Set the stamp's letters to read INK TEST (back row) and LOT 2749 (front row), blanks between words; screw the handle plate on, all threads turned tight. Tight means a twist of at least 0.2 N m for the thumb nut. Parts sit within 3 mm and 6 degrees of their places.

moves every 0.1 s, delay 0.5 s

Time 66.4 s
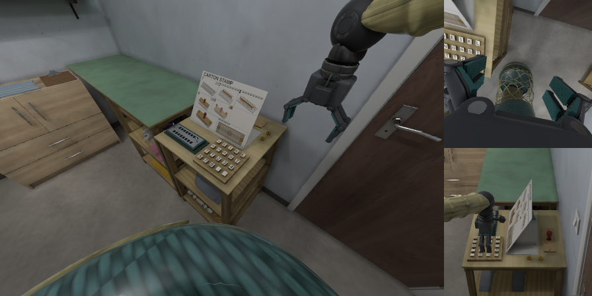C545 R561565335500600500571500430112e601464230 E545546

hold
B500500503
B500500511
B500500522
R499500501 B500500534
B500500544
R499500501 B500500553
R499500501 B500500561
B500500568
B500500573
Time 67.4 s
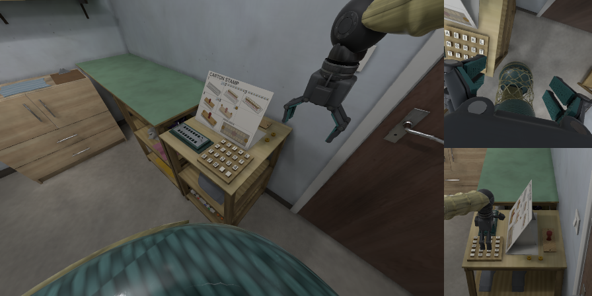C545 R561565335500600500571500430111e601464229 E545546

R499500500 B500500577
B500500579
B500500579
R499500500 B500500577
B500500574
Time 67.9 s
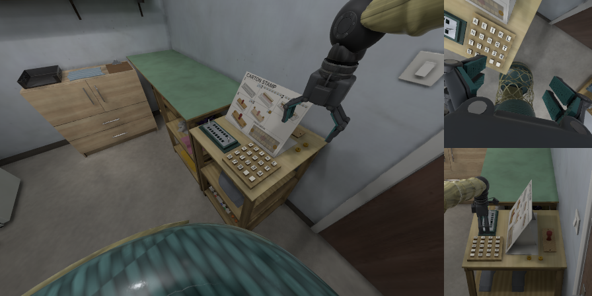C545 R561565335500600500571500430111e601464228 E545546

B500500569
B500500563
B500500555
B500500546
R501499499 B500500536
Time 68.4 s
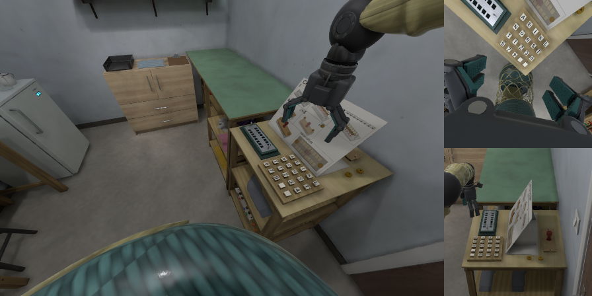C545 R560565335500600500571500430111e601464228 E545546

B500500525
B500500514
R501500499
hold
hold
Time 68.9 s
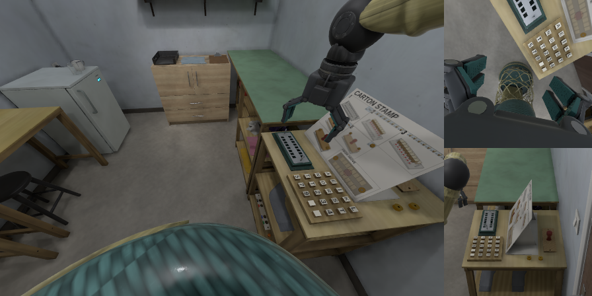C545 R560565335500600500571500430111e601464229 E545546

hold
hold
E494500
E472500
E440500
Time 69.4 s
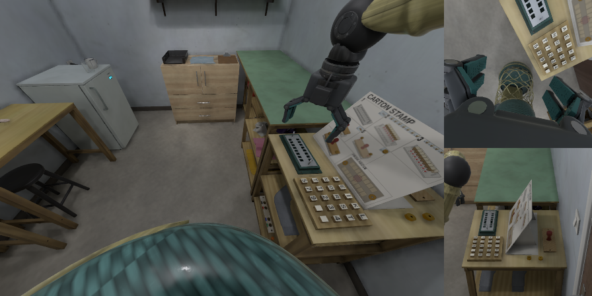C545 R561565335500600500571500430111e601464231 E545546

E406500
E381500
E371500
E377500
E398500
E432500
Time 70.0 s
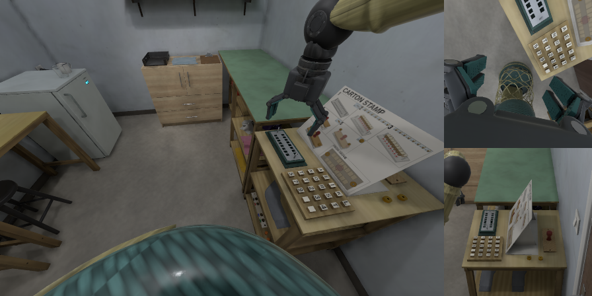C545 R545565343500600500581500441111e600464246 E536546

hold
hold
hold
hold
hold
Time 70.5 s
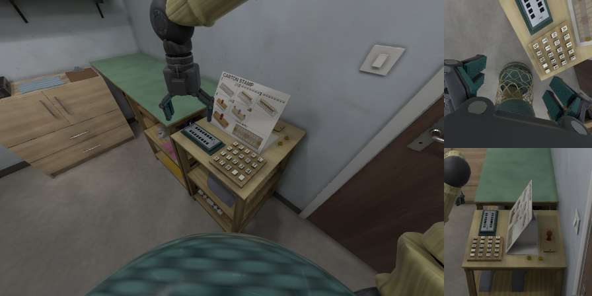C545 R470565348500600500600500500111e572464302 E500546

hold
R504504502499498499460
R511509506498495499460
R521517512496491498460
R531524517493487496460e520522528
R536530520492484495460e523528532
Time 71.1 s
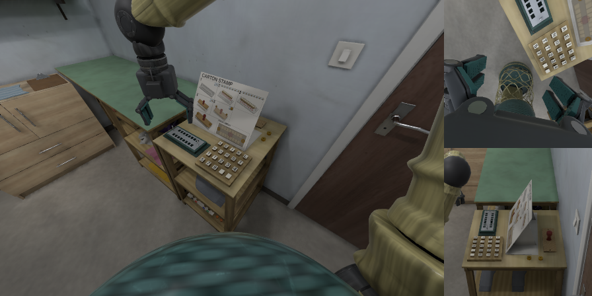C545 R460565346500600500600500508111e565464308 E495546

R539532522492483495473e523529531
R540532522492483495500e521529528
R540532521492483495500e519528526
R540533522492483495500e517528524
R540532523492482495500e515527522
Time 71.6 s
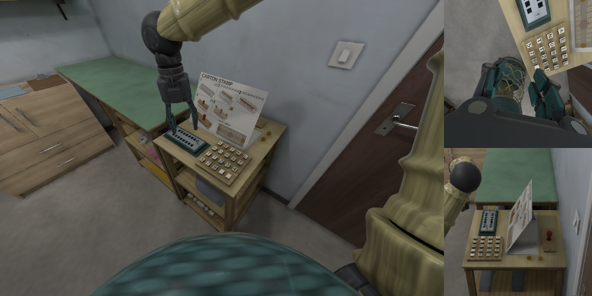C545 R471573351505600492597497524047e571470316 E495546

R540532522492482495500e513527520
R540533521492483495500e511526518
R536535519493485495500e508525517
R530535517494487496500e504524516
R522537513496490496500e500522516
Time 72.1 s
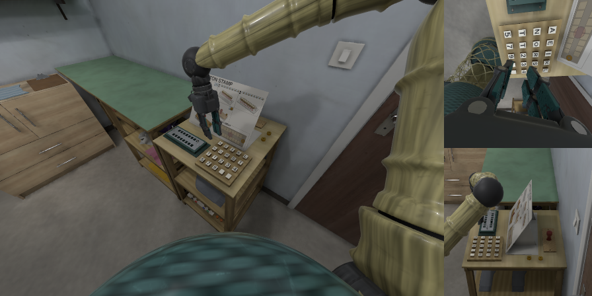C545 R492591363517597481584496555029e583486331 E495546

R515537508498493497500e498520515
R508529504499496499500
R503518502
R500508500
R499503500
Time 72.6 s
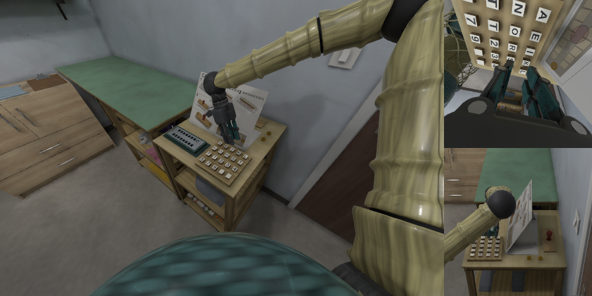C545 R512609373531592474565500576029e589500341 E495546

hold
hold
hold
R499502500
R500505501500499499500
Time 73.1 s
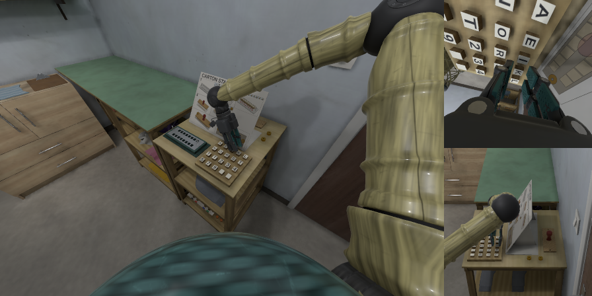C545 R515621375533591474561501579029e589508346 E495546

R500509502
R500511501
R500510500
R500506500
R499503500
hold
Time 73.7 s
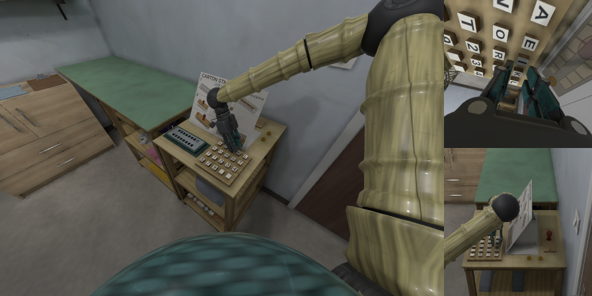C545 R515623376534590474560500580029e588508346 E495546

hold
R500499500501500500485
hold
hold
hold
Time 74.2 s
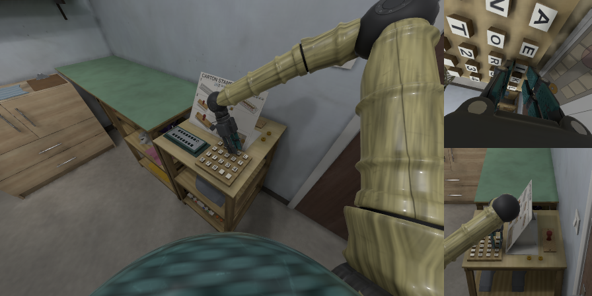C545 R515627376534590474560500580029e586510348 E495546

hold
R500499500
R500497500500500500490
R499489499e505498497
R498480500
R492470504
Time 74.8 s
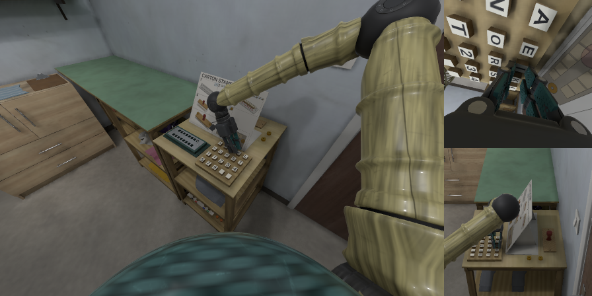C545 R515627376534591475560499580021e586509348 E495546

R483467509
R469478516e476498505
R458492522499501500500e464508514
R453500525e456512517
R451501525e454513515
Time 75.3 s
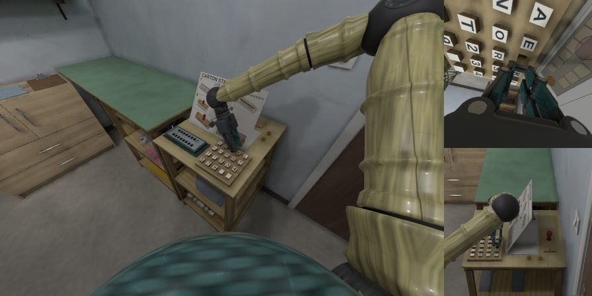C545 R514620376534591475560499580021e587508346 E495546

R451501525e454514513
R452501525e454516512
R451502525e453518511
R451502525e452520509
R451501525e451521507
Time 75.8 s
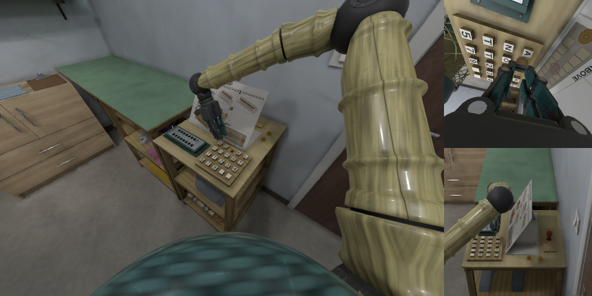C545 R495612387534590473561500579021e573507349 E495546

R452501525e451524505
R451501525e449525502
R452503525e448528499
R458508522501501500500e452530498
R467513517e460531499
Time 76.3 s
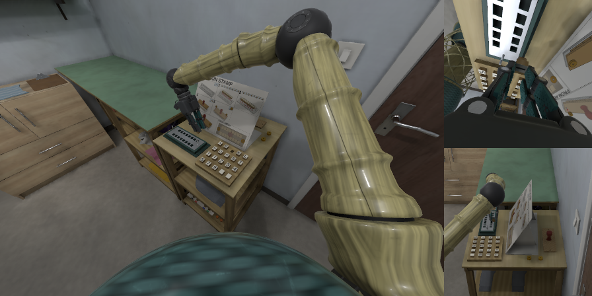C545 R468612401534590473561501579021e547517356 E495546

R481515510
R492515504
R498510501
hold
hold
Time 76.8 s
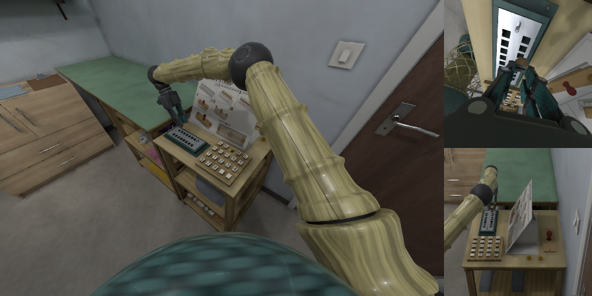C545 R444614414534590473562501578021e519532358 E495546

hold
R501500500
R502500501501499500500
R502501501
R502503501
R501505500
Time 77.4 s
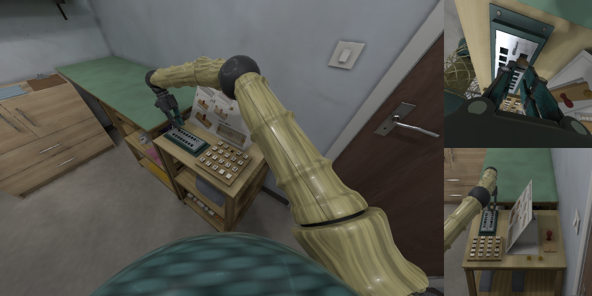C545 R440619416534590474562500579021e512539358 E495546

R500505500
R499505500
R499505500
R500506500
R500506499
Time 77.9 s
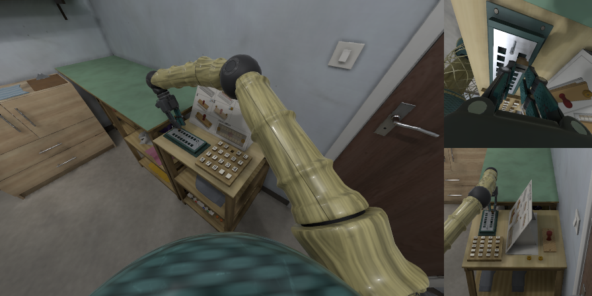C545 R441620416534591475561499579021e513538358 E495546

R500505499
R500505500
R500505500
hold
hold
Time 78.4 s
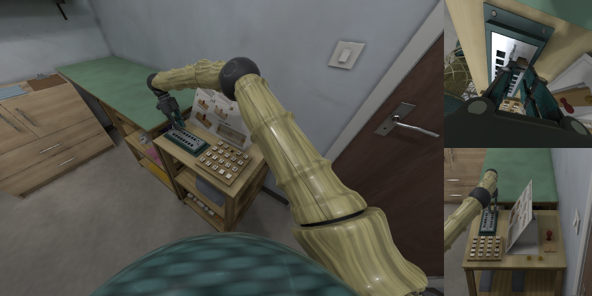C545 R441623416534591475561499579021e512540358 E495546

R500500500
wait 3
R500500500500500500510
R500500500500500500508
hold
hold
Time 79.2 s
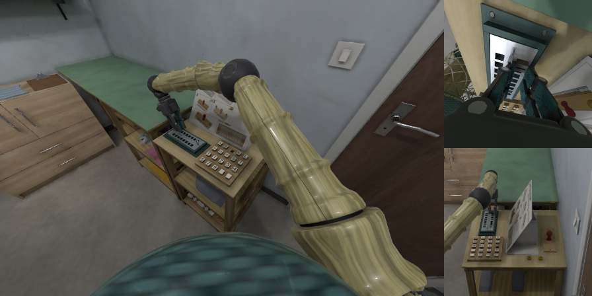C545 R441625416534591475561499579021e512541358 E495546

R500497500
R500493500
R501484499
R503471497
R510467492
R524477482e535469500
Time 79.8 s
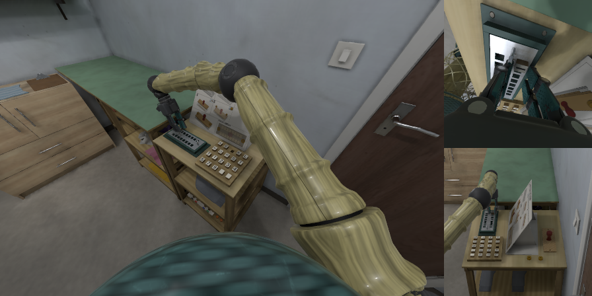C545 R441625416534591475561499579029e512541358 E495546

R537489474
R544496470
R544499468
R543499468499500500500e549476496
R543500469e548480495
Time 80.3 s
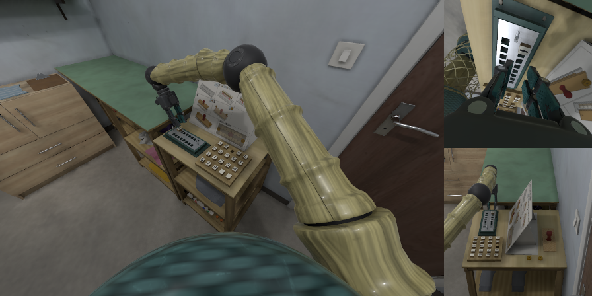C545 R444613414534591475561499579029e515533357 E495546

R544500469e547481492
R543499468499500500500e545482490
R542499468e543483489
R539504472e538488491
R531515479e527497496
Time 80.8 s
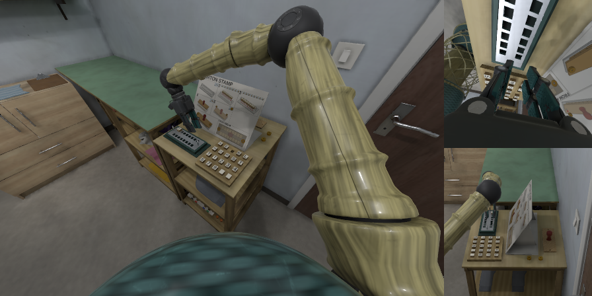C545 R467612397534591476561499579029e541516355 E495546

R520523486e515505501
R508521493e504508504
R502514498
hold
R500501500
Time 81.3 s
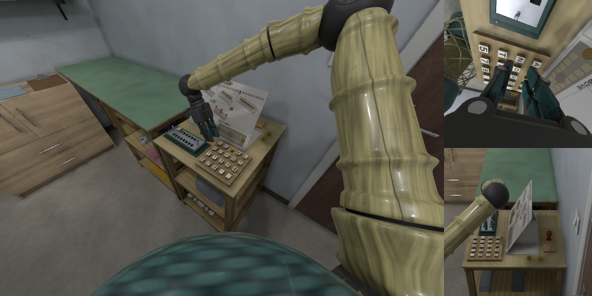C545 R489613381533591476561499580029e565506350 E495546

hold
hold
R500502500
R500506500
R500510500
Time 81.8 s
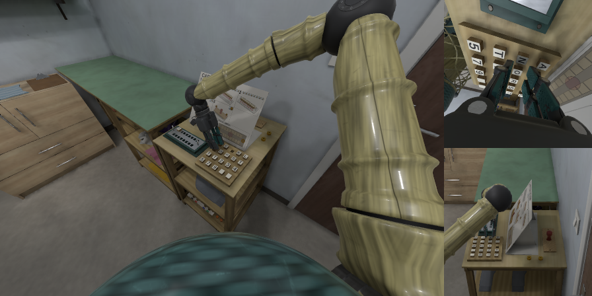C545 R493621378534591475561500579029e568508351 E495546

R499512500
R499510500
R500507500
R500504500
hold
hold
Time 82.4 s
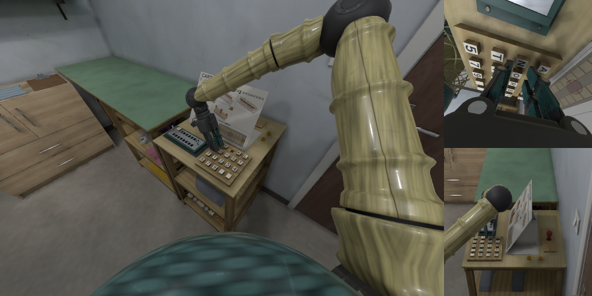C545 R493624378534591475561500579029e568509352 E495546

R500500500500499500485
hold
R500500499500500500500
hold
R500499500
